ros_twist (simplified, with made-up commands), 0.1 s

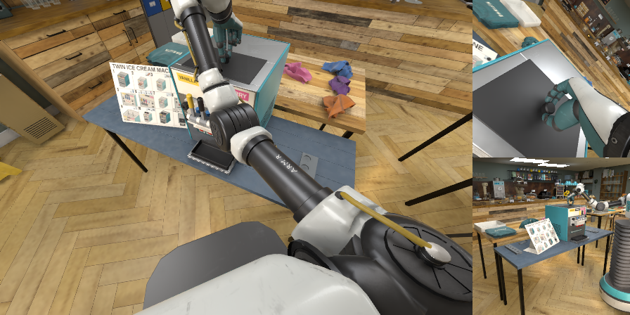R 669 -201 1134, 0 -4 -100, 82 -57 2, 24, tips 15 26 124, 25 64 125, 6 65 126, -10 43 56, -22 42 51. Base. Head -20 52. Camera 98 -28 1387, 52 -21 -83, -34 -94 2

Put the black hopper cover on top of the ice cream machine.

twist: {linear: {x: 0.004, y: 0.000, z: 0.007}, angular: {x: 0.00, y: 0.00, z: 0.00}}
gripper: {position: 0.044}
thumb: {thumb_x: -0.001, thumb_y: -0.059, thumb_z: 0.000}
index: {index_x: -0.004, index_y: 0.074, index_z: 0.000}
middle: {middle_x: -0.001, middle_y: 0.070, middle_z: -0.005}
ring: {ring_x: 0.001, ring_y: -0.001, ring_z: 0.020}
little: {little_x: -0.002, little_y: -0.007, little_z: 0.025}
cmd_vel: {linear: {x: 0.000, y: 0.000}, angular: {z: 0.00}}
head: {pan: 0.00, tilt: 0.00}
